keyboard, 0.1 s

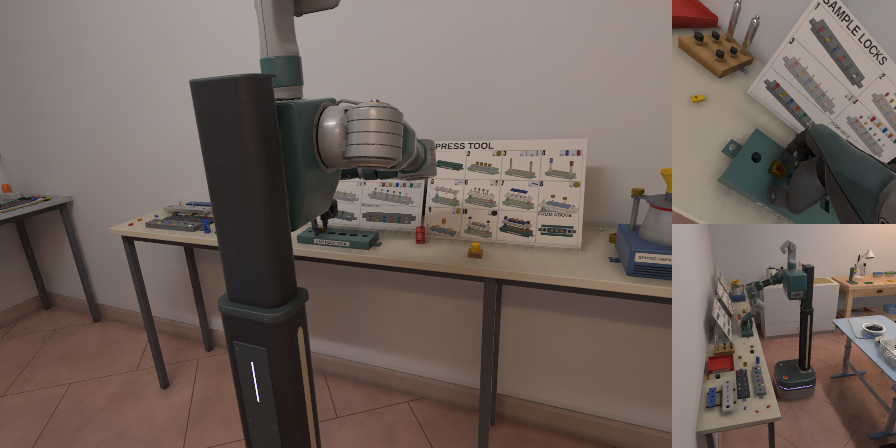R -80 414 1233, 1 100 1, 42 -1 91, 27, tips 15 16 124, 15 72 126, 6 44 72, -10 40 65, -21 39 59. Base. Camera 457, -2 31 95, 100 8 0

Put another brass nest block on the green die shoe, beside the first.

> d1 r11 s1 e3 x5
